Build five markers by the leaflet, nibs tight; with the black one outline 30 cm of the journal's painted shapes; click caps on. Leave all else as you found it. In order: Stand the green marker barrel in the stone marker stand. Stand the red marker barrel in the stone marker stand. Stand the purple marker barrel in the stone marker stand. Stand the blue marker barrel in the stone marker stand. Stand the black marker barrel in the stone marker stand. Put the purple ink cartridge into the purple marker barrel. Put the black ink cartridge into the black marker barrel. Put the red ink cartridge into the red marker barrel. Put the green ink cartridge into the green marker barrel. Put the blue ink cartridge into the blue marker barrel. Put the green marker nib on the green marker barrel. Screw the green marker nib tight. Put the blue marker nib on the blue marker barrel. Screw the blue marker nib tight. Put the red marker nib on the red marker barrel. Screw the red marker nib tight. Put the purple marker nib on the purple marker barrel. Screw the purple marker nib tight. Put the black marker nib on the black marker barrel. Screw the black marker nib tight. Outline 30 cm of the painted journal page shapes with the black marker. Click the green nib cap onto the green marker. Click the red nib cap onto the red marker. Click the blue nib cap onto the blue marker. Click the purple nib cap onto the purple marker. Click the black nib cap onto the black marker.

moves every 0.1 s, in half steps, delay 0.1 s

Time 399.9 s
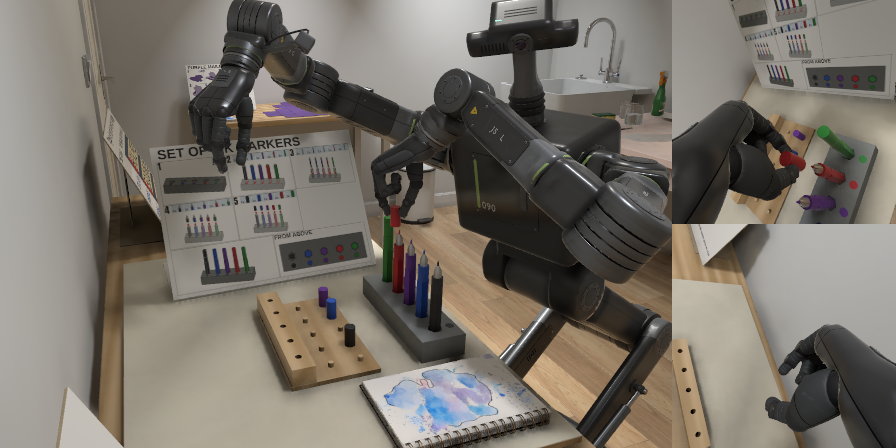C520 R459556469500600500454500411017t515525624i515569626m506544574r490540566l479539560e487539560 L525582488499600500595501468003t515465624i516440625m507455563r490457556l478458551e584566417

L506512506
L502508501
hold
hold
hold
hold
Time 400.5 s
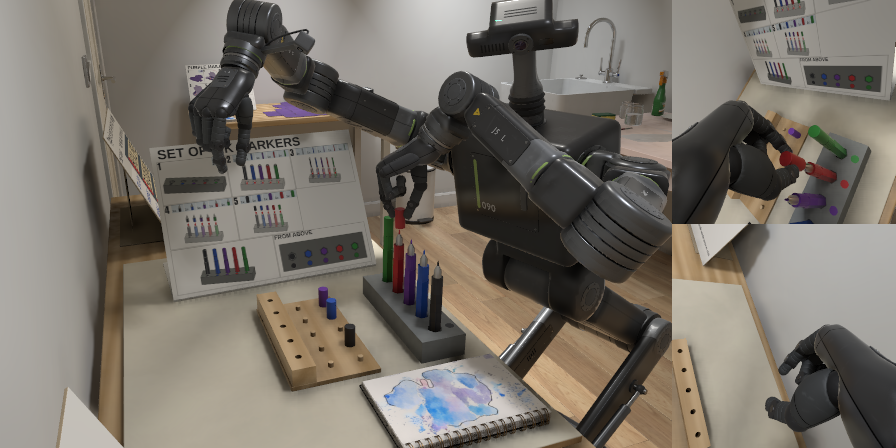C520 R459556469500600500454500411017t515525624i515569626m506544574r490540566l479539560e487539560 L526584489500600501596500471003t515465624i516440625m507455563r490457556l478458551e584565417

L502498501501500503500
L503500499499500506500
L503504499
L502508501
L501510503
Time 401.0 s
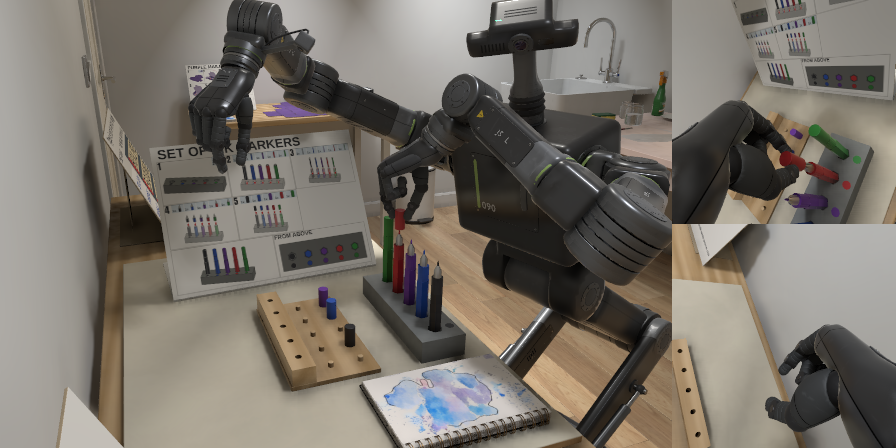C520 R459556469500600500454500411017t515525624i515569626m506544574r490540566l479539560e487539560 L526584489497600500596502471003t515465624i516440625m507455563r490457556l478458551e585566417

L502510501
L502510501
L504510502
L504510502
L502510501
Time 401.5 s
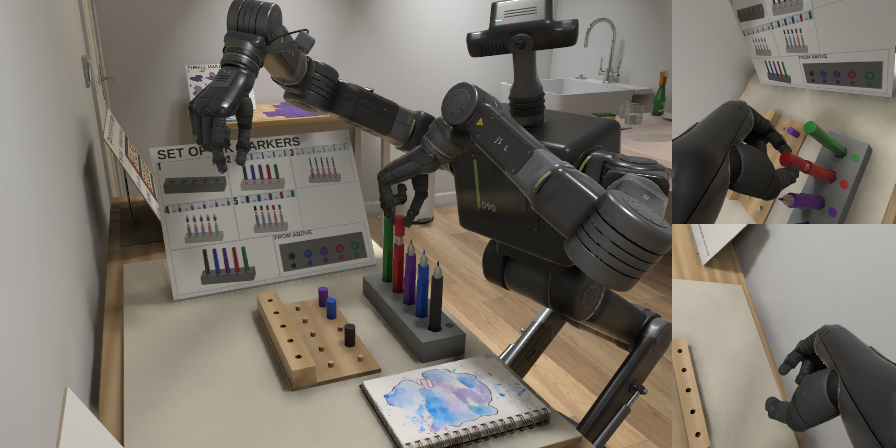C520 R459556469500600500454500411017t515525624i515569626m506544574r490540566l479539560e487539560 L526588489497600500596502471003t515465624i516440625m507455563r490457556l478458551e585568416

L500510500
L502510501
L502510501
L502510501
L502508501e506502497
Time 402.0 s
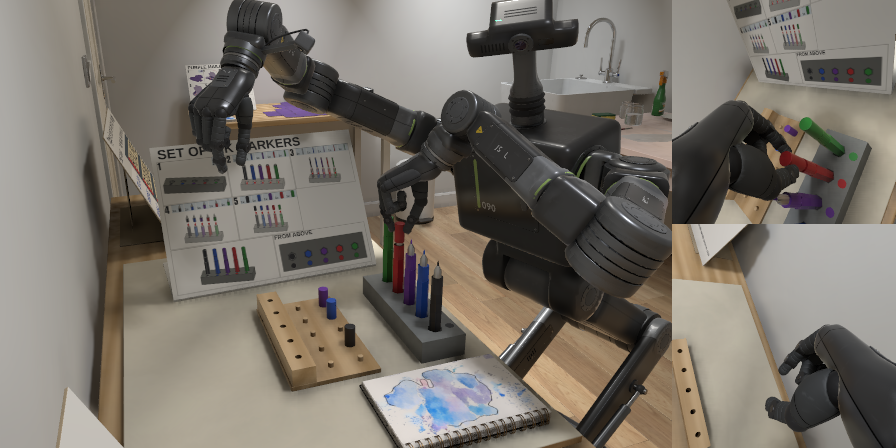C520 R459556469500600500454500411017t515525624i515569626m506544574r490540566l479539560e487539560 L526591489497600500596502471003t515465624i516440625m507455563r490457556l478458551e585570416

L502506501
L502504501
L502508501
L502510501
L502510501
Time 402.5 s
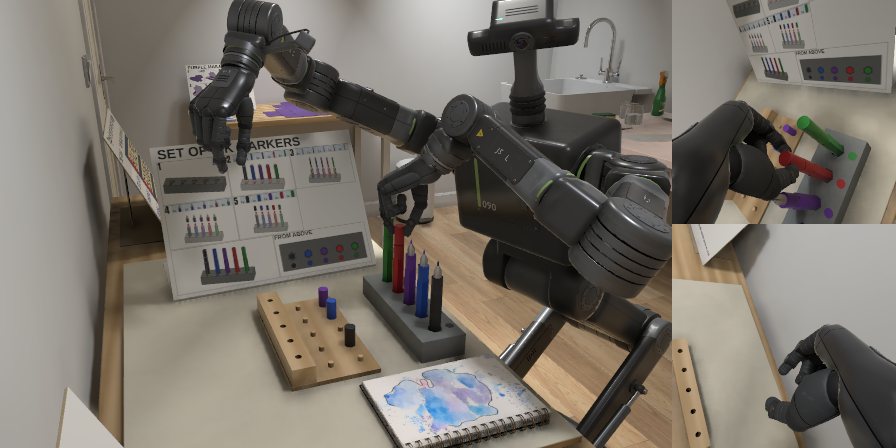C520 R459556469500600500454500411017t515525624i515569626m506544574r490540566l479539560e487539560 L526592489497600500596503471003t515465624i516440625m507455563r490457556l478458551e586570416

L502510501
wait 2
L503504499t502486495i502514495
L503502499t500501500i500501500
Li500499500
L502502501t500501500i500499500
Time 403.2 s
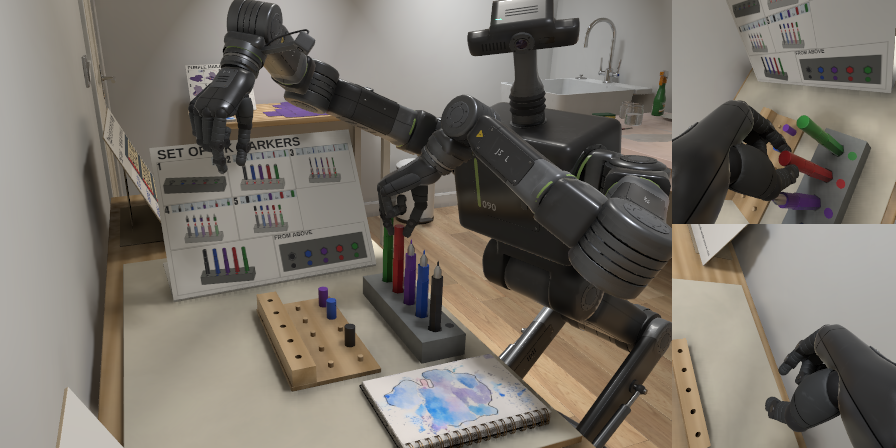C520 R459556469500600500454500411017t515525624i515569626m506544574r490540566l479539560e487539560 L526592489497600500596503471004t515466624i516439625m507455563r490457556l478458551e586570416

Lt500501500i500498500
Lt500502500i500498500
Lt500509500i500493500m500502503r500500503l500501503
Lm500502507r500501504
Lt500506500i499496500m500502508r500502507l501502506
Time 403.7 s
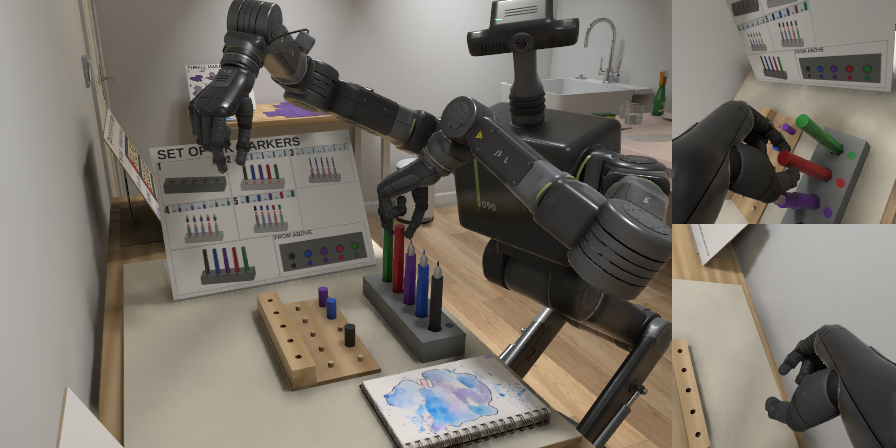C520 R459556469500600500454500411017t515525624i515569626m506544574r490540566l479539560e487539560 L526592489498600500596502471009t515470624i516435625m507455563r490457556l478458551e586571416

Lm499500506l501501503
L502490501m499499505r500500504l500500502
L502478501m500500502r500500502l500500502
L494464499m500500502r500500502
L479456493
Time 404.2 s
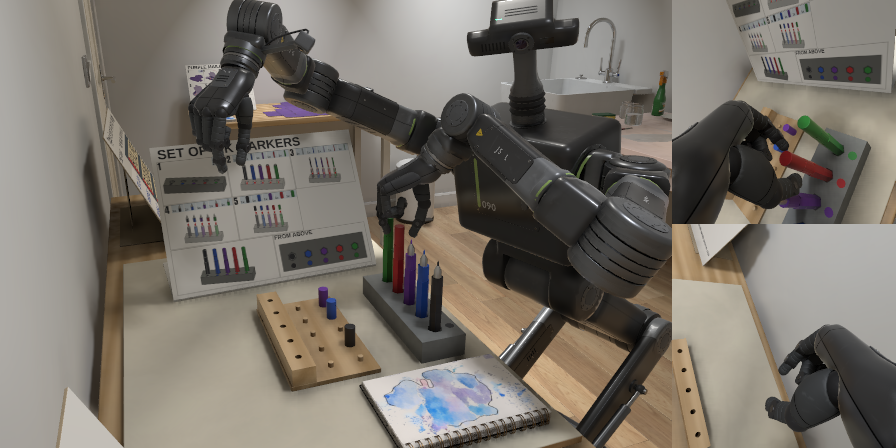C520 R459556469500600500454500411017t515525624i515569626m506544574r490540566l479539560e487539560 L526591489498600500596502471017t515476624i515430625m506457573r490459564l478460556e586569416

L458476486m500499501r500500502l500500501
L435516481501500498500l500500501
L422554476
L420572475
L427580476500498500500r500501500l501501501
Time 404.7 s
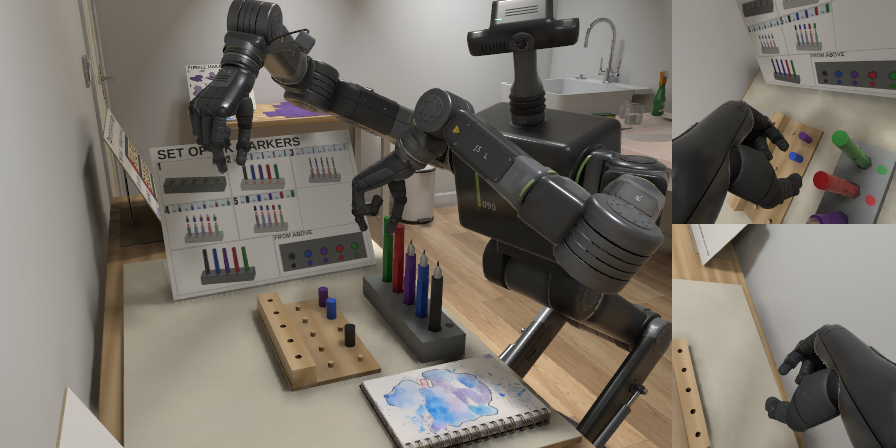C520 R459556469500600500454500411017t515525624i515569626m506544574r490540566l479539560e487539560 L514590485499600501596501471017t515476624i515430625m506456574r490459566l478460559e582571418

L435582478
L446578482498500499500e487540511
L459570487e491534509
L474556493e494528506
L488540498
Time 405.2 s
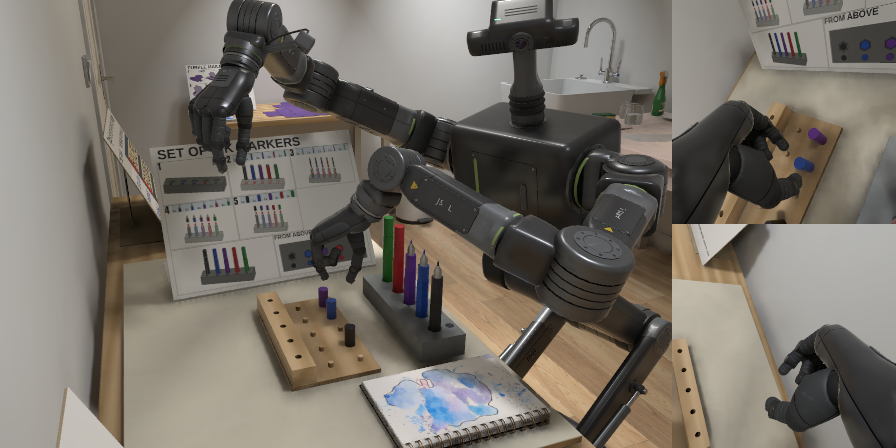C520 R459556469500600500454500411017t515525624i515569626m506544574r490540566l479539560e487539561 L498610479500600500596500471017t515476624i515430625m506456574r490460566l479461559e578582421

L495524497
hold
hold
hold
L504510502
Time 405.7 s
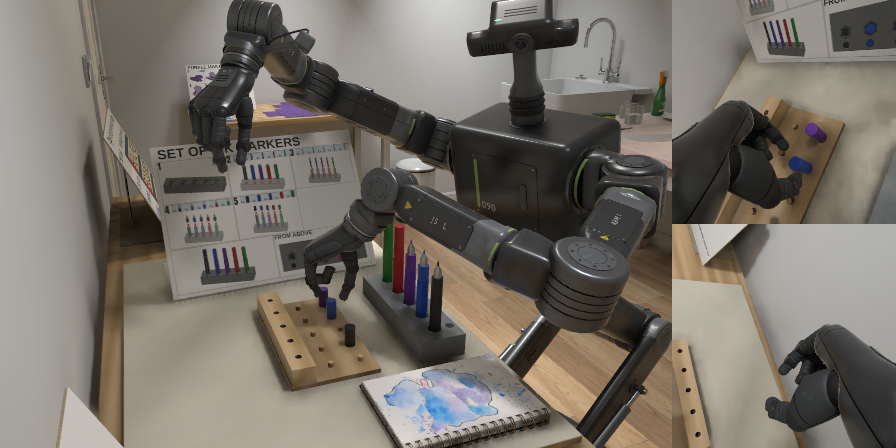C520 R459556469500600500454500411017t515525624i515569626m506544574r490540566l479539560e487539561 L496616478500600500596500471017t515476624i515430625m506456574r490460566l479461559e578585421

L504520502t500498500i500503500
L504524502t500493500i500508500
L502518501t500489500i501512500
L502512501t500490500i501510500
Lt500497500
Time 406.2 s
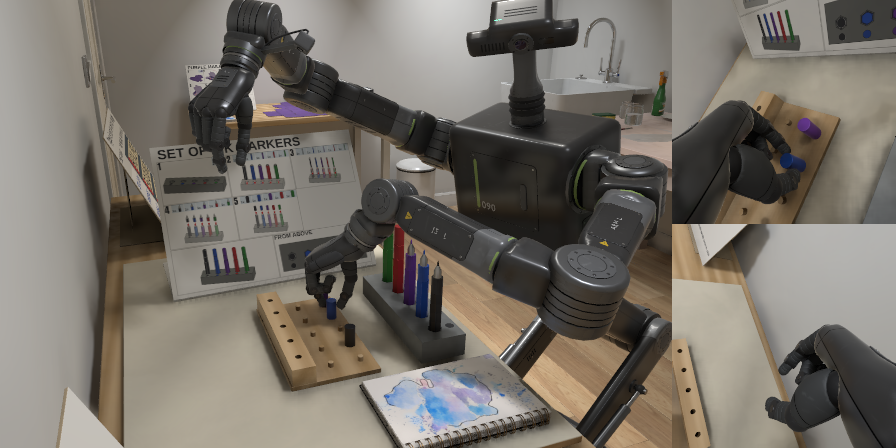C520 R459556469500600500454500411017t515525624i515569626m506544574r490540566l479539560e487539561 L496621479500600500596500471006t515469624i515439626m506456574r490460566l479461559e578588421

Lt501497499i501506498
Lt502486494i503517493m500500498r500500498l500499498
Lt504475490i505526488m500500497r500500497l501500497
Lt504472488i505527487m500500497
Lm500500497r500500497l501500498
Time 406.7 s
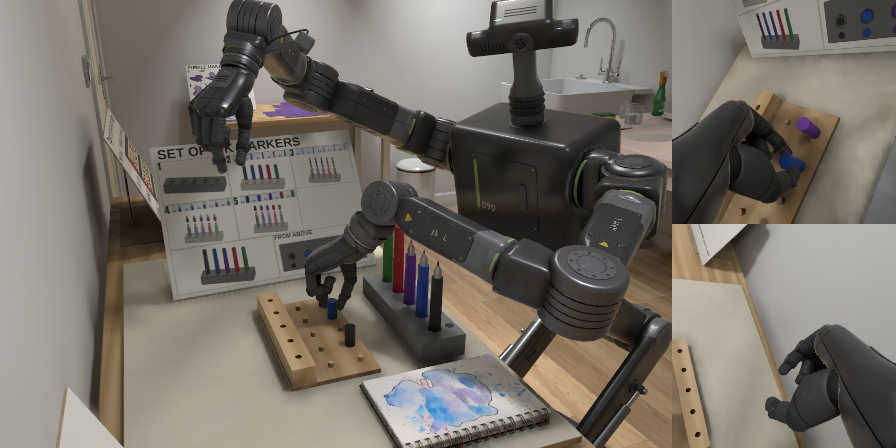C520 R459556469500600500454500411017t515525624i515569626m506544574r490540566l479539560e487539560 L496621479500600500596500471003t515468624i516442625m506456572r490460564l479461557e578588421

Lm500500497r500500497l500500498
Lm500500497l500500498
L502492501i505527487m500500497r500500497l500500498
L502480501
L505462498m500500497r500499497l500499498
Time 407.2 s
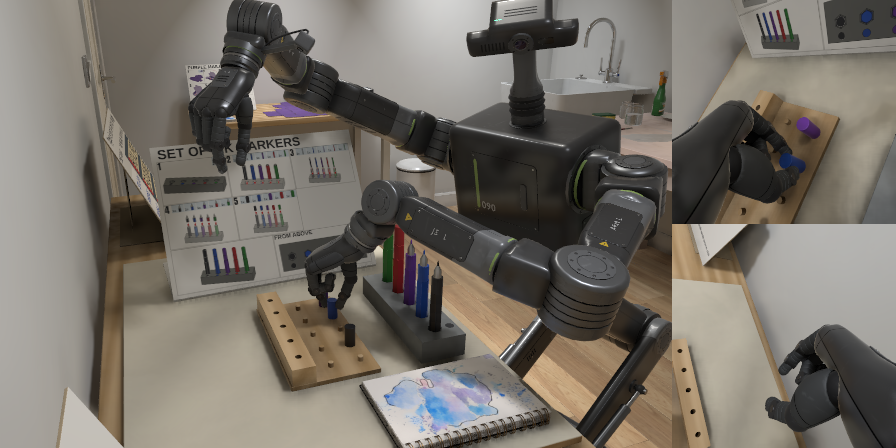C520 R459556469500600500454500411017t515525624i515569626m506544574r490540566l479539560e487539560 L496621479500600500596500471003t515467624i516442625m507456568r490460560l479461554e578588421

L514446496
L530432491
L549424486m500500497r500499498l500499498
L562420482e539456474
L571422479
